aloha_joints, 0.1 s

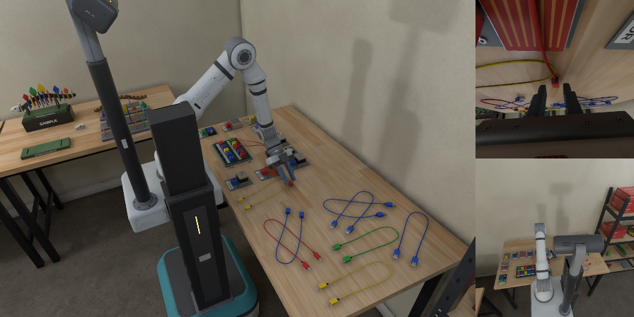R joints 93 45 126 89 -44 -14, -113 -432 27, -69 -11 -71, 16 -99 0, 27. Torso joints 497. Base. Camera -989 101 910, 76 -27 -60, -38 -92 -7
[1.615, 0.780, 2.191, 1.549, -0.760, -0.249, 0.24, 0.497, 0.000, 0.000, 0.000]

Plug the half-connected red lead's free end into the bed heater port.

[1.614, 0.800, 2.183, 1.536, -0.767, -0.228, 0.24, 0.497, 0.000, 0.000, 0.000]
